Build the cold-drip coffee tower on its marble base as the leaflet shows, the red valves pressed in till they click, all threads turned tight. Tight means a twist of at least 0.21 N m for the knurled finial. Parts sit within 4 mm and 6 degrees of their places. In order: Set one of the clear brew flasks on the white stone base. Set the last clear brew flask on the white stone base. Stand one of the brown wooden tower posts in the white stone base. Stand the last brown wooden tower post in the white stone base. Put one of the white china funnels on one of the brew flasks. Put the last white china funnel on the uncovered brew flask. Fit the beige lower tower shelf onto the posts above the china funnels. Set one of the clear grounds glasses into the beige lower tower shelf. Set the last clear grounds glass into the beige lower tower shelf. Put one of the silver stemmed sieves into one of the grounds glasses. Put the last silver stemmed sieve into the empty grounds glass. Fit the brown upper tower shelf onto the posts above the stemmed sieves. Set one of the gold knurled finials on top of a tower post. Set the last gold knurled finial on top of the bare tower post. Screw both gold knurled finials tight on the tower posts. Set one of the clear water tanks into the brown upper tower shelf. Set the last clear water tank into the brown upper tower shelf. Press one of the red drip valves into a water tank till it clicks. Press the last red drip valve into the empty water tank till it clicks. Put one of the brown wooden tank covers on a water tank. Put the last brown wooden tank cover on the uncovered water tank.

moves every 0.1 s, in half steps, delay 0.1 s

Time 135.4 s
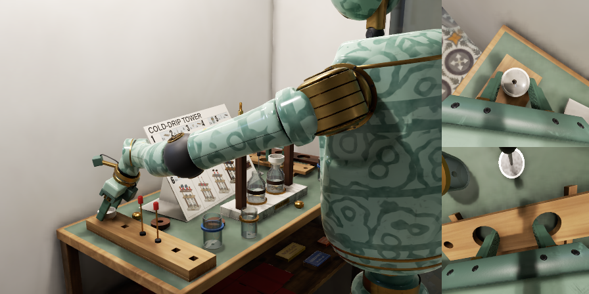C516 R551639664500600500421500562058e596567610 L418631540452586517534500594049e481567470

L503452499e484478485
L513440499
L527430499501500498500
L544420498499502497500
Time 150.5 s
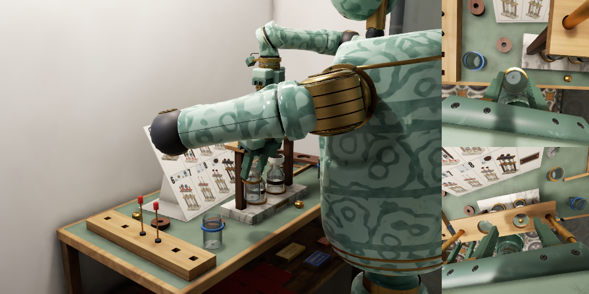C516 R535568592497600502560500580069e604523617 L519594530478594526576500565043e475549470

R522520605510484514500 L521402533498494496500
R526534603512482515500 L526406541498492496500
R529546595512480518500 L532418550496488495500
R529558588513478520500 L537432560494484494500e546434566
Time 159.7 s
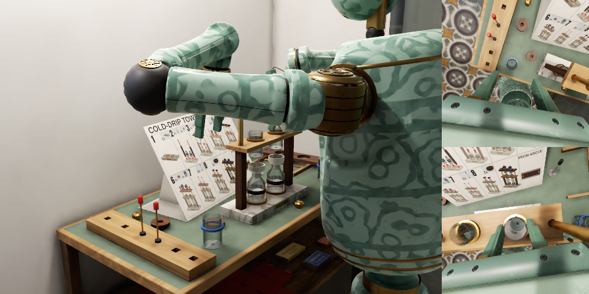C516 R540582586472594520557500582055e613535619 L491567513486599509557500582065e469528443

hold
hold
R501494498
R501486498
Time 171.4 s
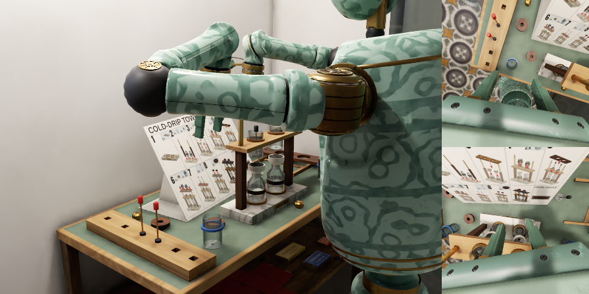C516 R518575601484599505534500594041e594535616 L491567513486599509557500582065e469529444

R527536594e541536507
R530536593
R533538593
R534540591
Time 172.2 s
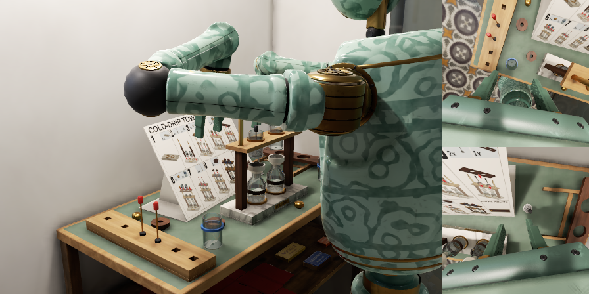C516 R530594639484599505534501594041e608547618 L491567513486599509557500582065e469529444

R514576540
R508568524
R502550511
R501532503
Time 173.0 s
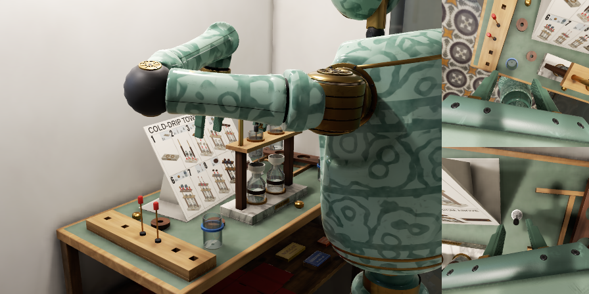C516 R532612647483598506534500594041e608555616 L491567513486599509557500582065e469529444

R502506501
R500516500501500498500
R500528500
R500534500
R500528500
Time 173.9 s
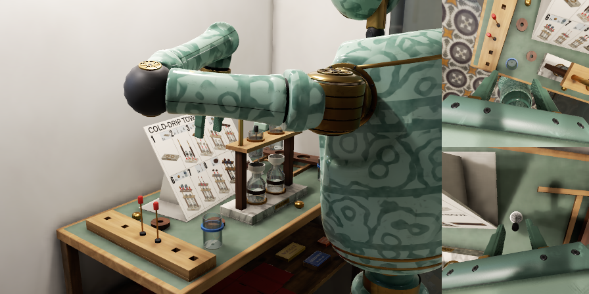C516 R532620647484599506534500594041e607559615 L491567513486599509557500582065e469529444

hold
hold
R500498500500500500460
hold
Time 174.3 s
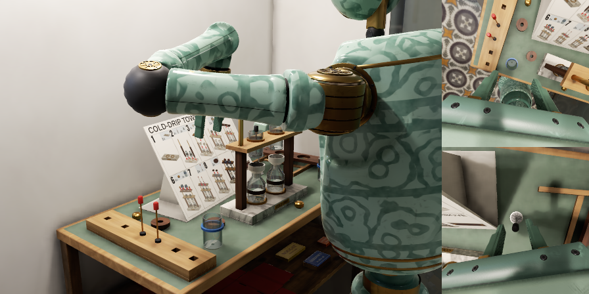C516 R532621647484599506534500594041e607559615 L491567513486599509557500582065e469529444

hold
hold
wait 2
R501488498
R504476498
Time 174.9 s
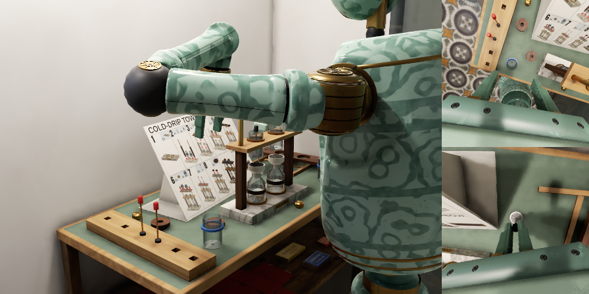C516 R532621647484599506534500594012e606559615 L491567513486599509557500582065e469529444

R507456493
R511438483500502500500
R515418474
R517406463498502499500
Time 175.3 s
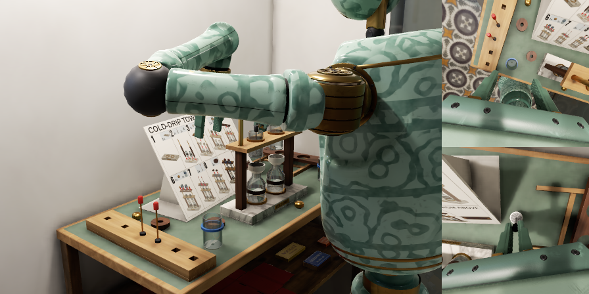C516 R533611645484598507535499594012e610556616 L491567513486599509557500582065e469529444

R515402455497504498500
R514402449498506496500
R510404444496508495500
R509406439496510495500
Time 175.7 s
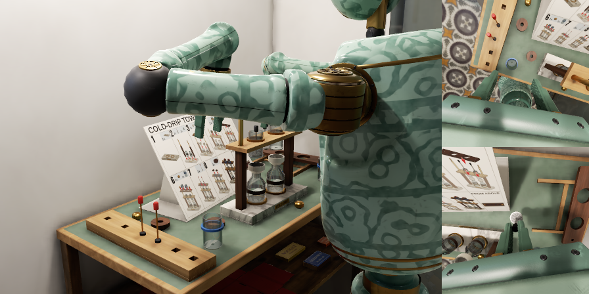C516 R536590636485599507538499592012e615547618 L491567513486599509557500582065e469529444

R508410433497512493500
R507412431497512493500
R506416425496512495500
R506420421497512498500
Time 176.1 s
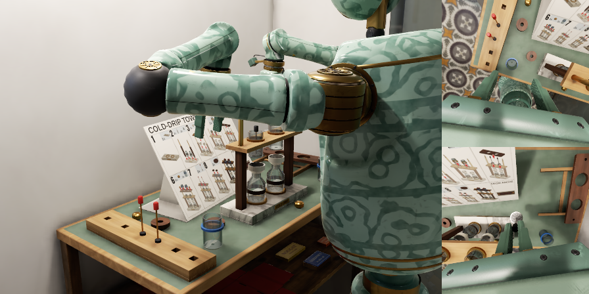C516 R538572622489599506546499589012e614537619 L491567513486599509557500582065e469529444

R505426415498510499500
R506434411500510500500
R507450409501510503500
R507466412501510506500
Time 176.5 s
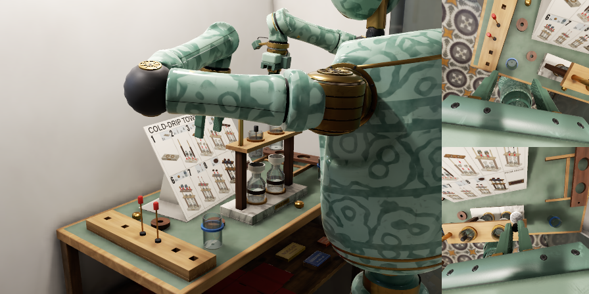C516 R539557604490599507553499585012e612526618 L491567513486599509557500582065e469529444

R507480419501506506500
R506492428502504504500
R505504448501504503500
R504510469
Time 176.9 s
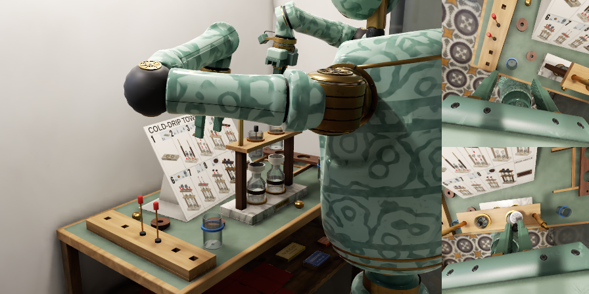C516 R541554589486599510557499582012e609520617 L491567513486599509557500582065e469529444

R503506485
R501502496500500500500
hold
hold
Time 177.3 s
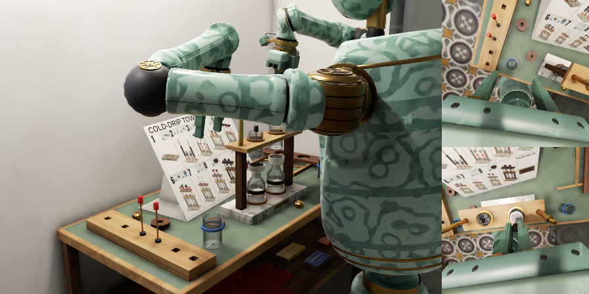C516 R541556586486599510557500582012e608520617 L491567513486599509557500582065e469529444

R501502498
R501508498
R500512500
R500512500
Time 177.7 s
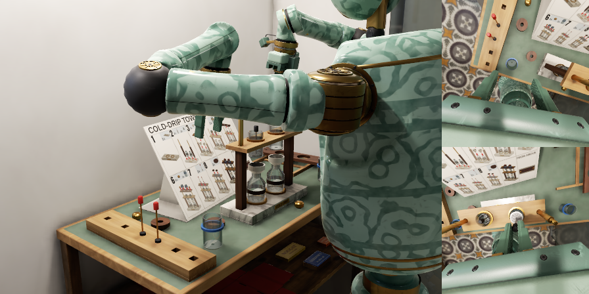C516 R541557586486599510557500582012e608520617 L491567513486599509557500582065e469529444

R501512498
R501514498
R500524500
R500536500
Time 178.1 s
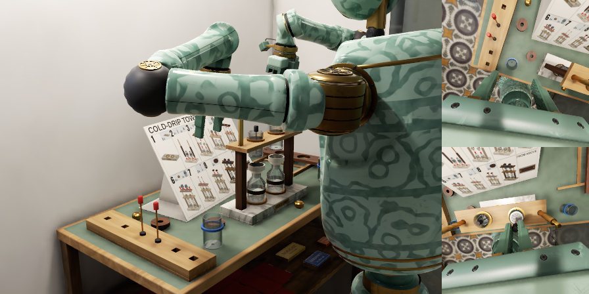C516 R541560586486599510557500582012e608522618 L491567513486599509557500582065e469529444

R500554500
R501564498
R503558499
R502544501
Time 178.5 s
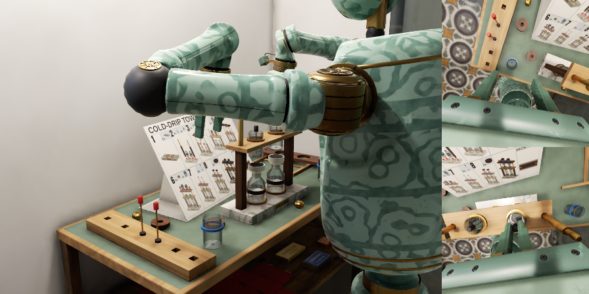C516 R541572586486599510557500582012e609528618 L491567513486599509557500582065e469529444

R503526499
R501514498
hold
hold
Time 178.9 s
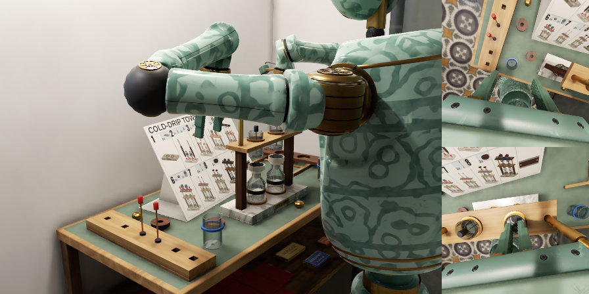C516 R541577586486599510557500582012e609532619 L491567513486599509557500582065e469529444

hold
R500498500502500501517
hold
R501500498500500500500
hold
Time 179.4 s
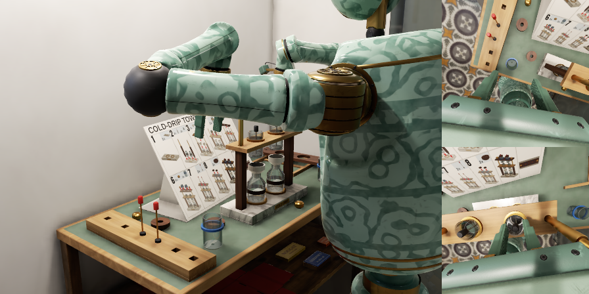C516 R541577586486598510557500582029e609532619 L491567513486599509557500582065e469529444

R502494501
R502484501
R501466498501500503500
R501444496504500505500
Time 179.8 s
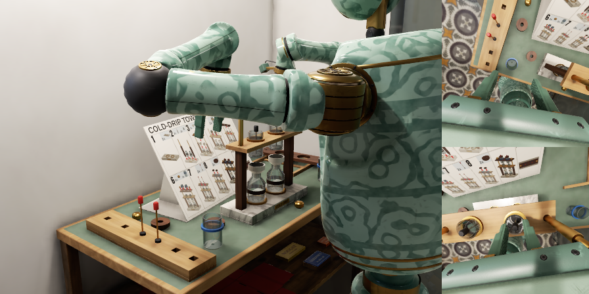C516 R541574586485598510557500582029e610531619 L491567513486599509557500582065e469529444

R502428494510500511500
R504420491514500519500e509462497
R504424491516500523526e514466497
R503434492515500521500e511474498
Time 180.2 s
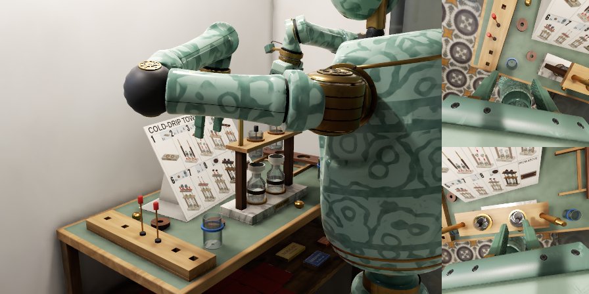C516 R541560585475595517557500582030e611524618 L491567513486599509557500582065e469529444

R503444492513500520500
R503452492512500518500
R502464494512500515500
R502484494508500510500
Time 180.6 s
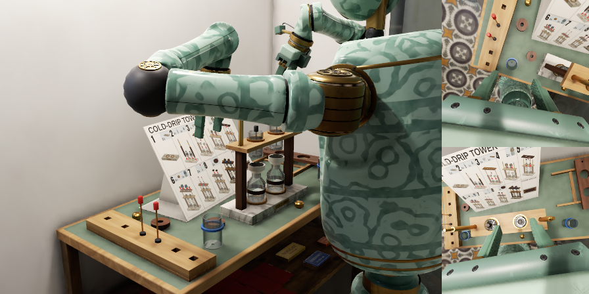C516 R542549583462589526557500582055e613519617 L491567513486599509557500582065e469529444

R502496497503500507500
hold
R500500500
hold
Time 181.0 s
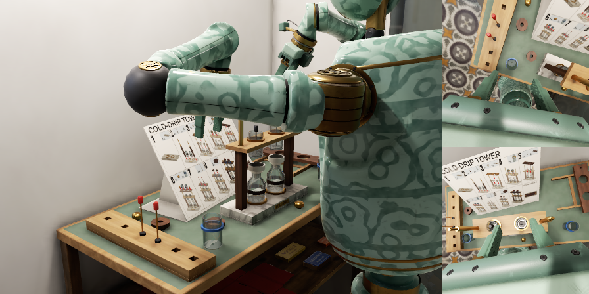C516 R542548583459587528557500582055e614518617 L491567513486599509557500582065e469529444

hold
B501496504
B505485514
B510473525
B512468529
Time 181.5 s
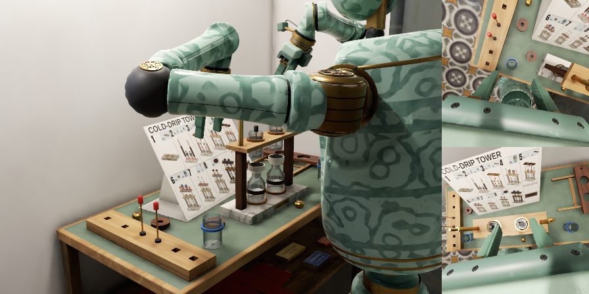C516 R541548583458587528556500583055e612518620 L491567513486599509555500583065e470529444

B509475522
hold
hold
hold
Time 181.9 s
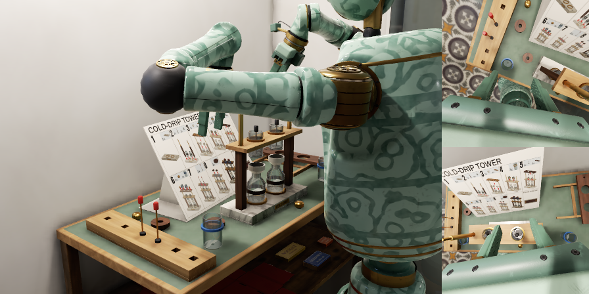C516 R537548592457587525551501586055e606518631 L492567519485599508550501586065e475529447

hold
hold
hold
hold
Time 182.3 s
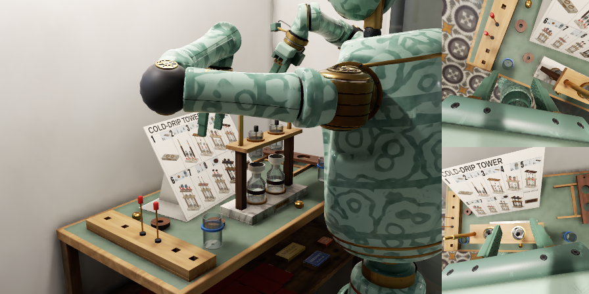C516 R537548591457587525551500586055e606518631 L492567518485599508550500586065e475529447

R500498507500504500530
R497502520498508499500
R495512539496516495500
R490526556495522494500
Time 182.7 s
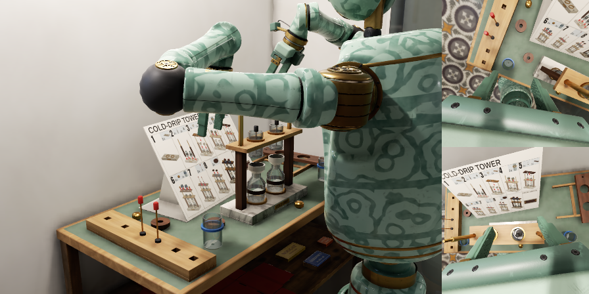C516 R537548593458587526553501585085e607518631 L492567517485599508550500586065e475529446

R488538569495528494500
R487544576495532494500
R489546577495532494500
R489550577495532494500
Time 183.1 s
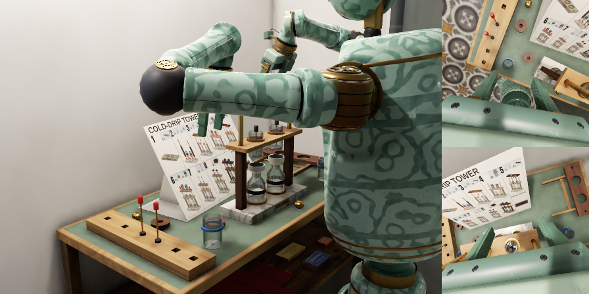C516 R534555606468590529569501573085e609523632 L492567517485599508550500586065e475529446

R489554580493534492500
R492556582492536494500
R497558583491538496500
R504556581491538496500
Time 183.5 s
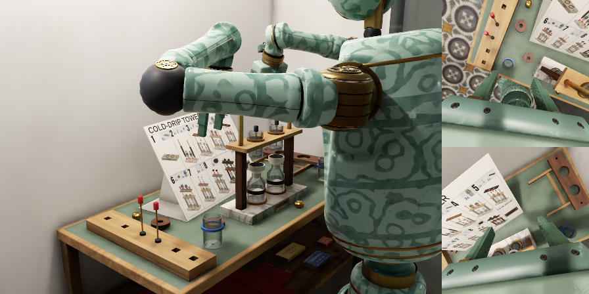C516 R532568625482594530586500551085e609530633 L492567517485599508550500586065e475529446

R508556579491536496500
R512556577492536497500
R518558575491536498500
R525556572490538500500
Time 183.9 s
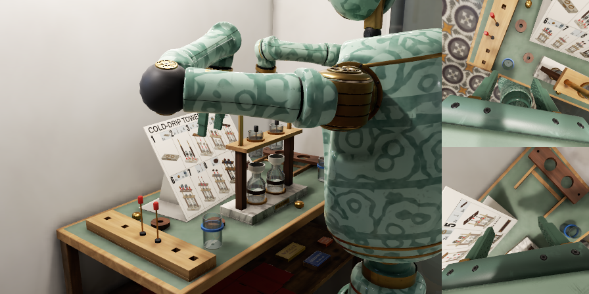C516 R533579640492596528596500529085e609534633 L492567517485599508550500586065e475529446

R530556569490538500500
R535556567490536500500
R540556566489536501500
R546556565489536501500
